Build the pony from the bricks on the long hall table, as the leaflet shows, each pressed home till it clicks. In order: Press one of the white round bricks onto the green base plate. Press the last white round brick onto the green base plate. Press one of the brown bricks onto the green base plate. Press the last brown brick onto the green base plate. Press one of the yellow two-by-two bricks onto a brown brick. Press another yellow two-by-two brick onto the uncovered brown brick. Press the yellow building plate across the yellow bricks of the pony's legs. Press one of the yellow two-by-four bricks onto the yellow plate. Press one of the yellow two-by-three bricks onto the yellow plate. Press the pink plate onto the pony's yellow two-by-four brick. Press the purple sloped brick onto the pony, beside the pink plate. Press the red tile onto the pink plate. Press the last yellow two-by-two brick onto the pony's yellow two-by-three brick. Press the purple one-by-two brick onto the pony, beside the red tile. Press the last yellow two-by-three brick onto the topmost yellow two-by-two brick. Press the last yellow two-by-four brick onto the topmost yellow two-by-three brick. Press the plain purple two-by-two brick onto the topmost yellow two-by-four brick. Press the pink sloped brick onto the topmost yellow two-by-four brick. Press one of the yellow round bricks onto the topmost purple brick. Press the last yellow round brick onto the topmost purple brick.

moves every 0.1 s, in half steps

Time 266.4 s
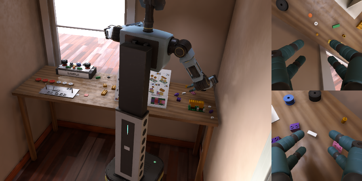C530 R637758702447565555571499570045t519469631i519530631m481531630r481470631e625698611 L537699752500600500408500461047t519531631i519468631m481469631r481531631e463660737

R469476446481420476500
R468478449483418475500
R469478450487418473500
R470478452489420472500
R468478453492420470500
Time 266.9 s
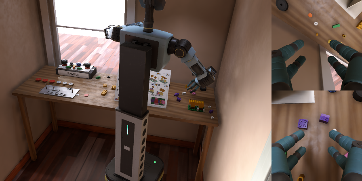C530 R630754690443581511518499598045t519469631i519530631m481531630r481470631e632693614 L537699752500600500408500461047t519531631i519468631m481469631r481531631e463660737

R467478454497420470500
R474482468500420469500
R486490494504420471500
R501498520508420471500
R512504539511420472500
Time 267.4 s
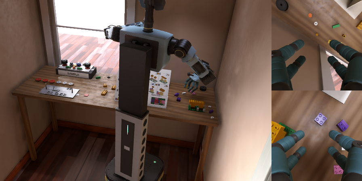C530 R627752687463592486462499593045t519469631i519530631m481531630r481470631e634690618 L536699752500600500408500461047t519531631i519468631m481469631r481531631e463660737

R518508547514420473500
R520510550516422474500
R522512549522422476500
R522512549524422477500
R525512550526422481500
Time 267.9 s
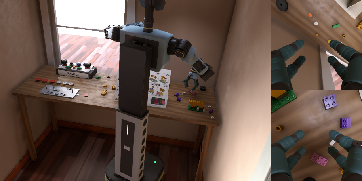C530 R632755697489598485419499558045t519469631i519530631m481531630r481470631e634688629 L536699752500600500408500461047t519531631i519468631m481469631r481531631e463660737

R525514552528422484500
R528514553530422488500
R528516553531422490500
R532516556532422493500
R532518558532422498500
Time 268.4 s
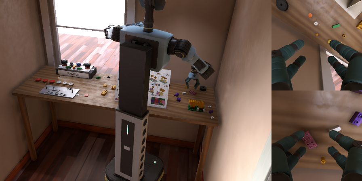C530 R638758708500600500401500512045t519469631i519530631m481531630r481470631e635686632 L536699752500600500408500461047t519531631i519468631m481469631r481531631e463660737

R534520561532424502500
R535522563530428503500
R529520550524442504500
R518512531
R509504514509484500500
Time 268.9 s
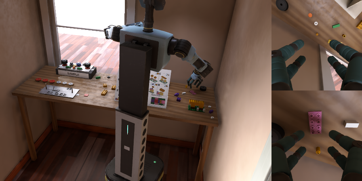C530 R644762719494598517406500466045t519469631i519530631m481531630r481470631e634685638 L537699752500600500408500461047t519531631i519468631m481469631r481531631e463660737

hold
R499498498
hold
R499502498t500501499r500501500
R498518501501502502500t500505499i500494500m500494500r500506500
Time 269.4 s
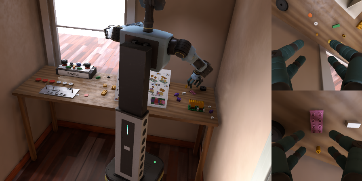C530 R644762720494598519407501464044t519470631i519530631m481531630r481470631e634685638 L536699752500600500408500461047t519531631i519468631m481469631r481531631e463660737

R497536504t500501499i500500501m500500501r500500501
R497548504t500505499i500493499m500494499r500506499
R496550502t500499500i500501500m500501500r500499500
R498542501r500499500
R497534499500500500500t500497501
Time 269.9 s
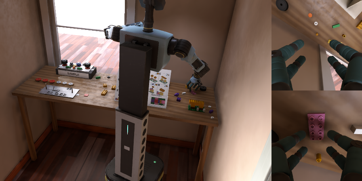C530 R644772721493598519407500464039t519472630i519528631m481528631r481472631e630687642 L536699752500600500408500461047t519531631i519468631m481469631r481531631e463660737

R497522499
R497514499
hold
hold
hold
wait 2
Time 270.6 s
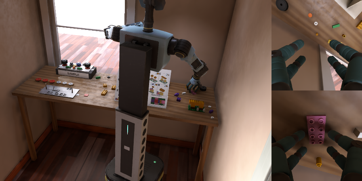C530 R644774721493598519407500464041t519471631i519528631m481529631r481472631e628688644 L536699752500600500408500461047t519531631i519468631m481469631r481531631e463660737

Rt500512500i500489500m500489500r500512500
R501498497
Rt500512500i500489500m500489500r500512500
Ri500489500m500489500r500507500
Rt500499500i500501500m500496500r500505500
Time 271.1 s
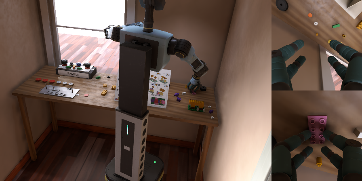C530 R644774721493598519407500464019t519483632i519518632m481515631r481485631e628688644 L536699752500600500408500461047t519531631i519468631m481469631r481531631e463660737

Rm500496501r500505500
Rt500508497i500489496m500492497r500509497
Rt500511496i500485495m500489495r500511495
Rt500508498i500490497m500494497r500505497
Ri500491498m500497499r500503499
Rt500506498i500489497m500497499r500502499
Rt500507498i500488496m500496498r500504498
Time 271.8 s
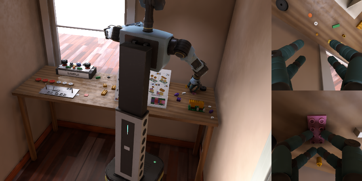C530 R644774721493598519407500464013t518485630i519515631m481506628r481494628e628688644 L536699752500600500408500461047t519531631i519468631m481469631r481531631e463660737

Rt500508497i500487495m500495497r500505497
Rt500509497i500486494m500494497r500506497
Rt500510496i500484494m500493497r500507497
Rt500511496i500483493m500492496r500508496
R498498496i500482493m500491496r500509496
R499488498t500512495i500481491m500490495r500510495
R498474496500502500500t500513494i500479490m500489494r500511494
R500456496500514500500t500514494i500478490m500488494r500512494
R503440492500530500500t500513495i500480491m500489495r500511495
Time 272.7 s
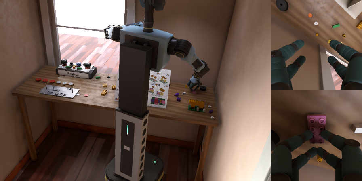C530 R644770721493598519405500468013t519486630i519515631m481506627r481495628e630687642 L537699752500600500408500461047t519531631i519468631m481469631r481531631e463660737

R509426491500550500500t500515494i500477489m500487493r500513493
R517416494500568500500t500516492i500475487m500485491r500515491
R527416496500580500500t500517492i500473486m500484490r500517490
R533420495500586500500t500518492m500483490
R536428487500588500500t500518491i500471484m500482489r500518489e521484483
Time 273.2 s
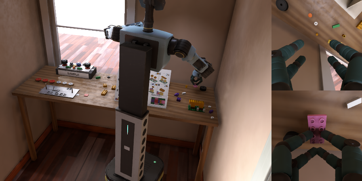C530 R649754720503598520402500518013t519486630i519516631m481505627r481495627e635685635 L536699752500600500408500461047t519531631i519468631m481469631r481531631e463660737

R532438474500588500500t500519491i500470484m500481489r500519488
R524450457500588500500t500520490i500469482m500480487r500520487
R512462443500586500500t500521490i500468482m500479487r500521487
R500474436500586500500t500521489i500467480m500478486r500522485
R494482432500588500500
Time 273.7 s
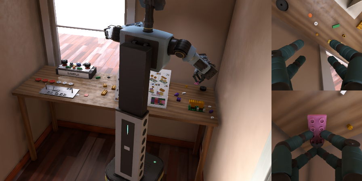C530 R653745710514598514430500571013t519486630i519516631m481505627r481495627e639684627 L537699752500600500408500461047t519531631i519468631m481469631r481531631e463660737

R489488432500588500500t500523488i500465479m500476484r500524484
R486492434498588501500i500464477m500476483r500525483
R484494435498588501500t500524487i500463476m500475482r500526482
R482496435498588501500t500525486i500462475m500474481r500526481
R481496434500588500500i500462474m500473480r500527480
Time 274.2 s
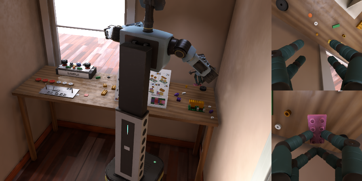C530 R650744697519598503485500599013t519486630i519516631m481505627r481495627e638686619 L537699752500600500408500461047t519531631i519468631m481469631r481531631e463660737

R479498434500588500500t500526485i500461473m500472479r500528479
R479498434500586500500t500527484i500460472r500529478
R479500434498586501500
R479500434498588501500m500471478
R477502435498588501500
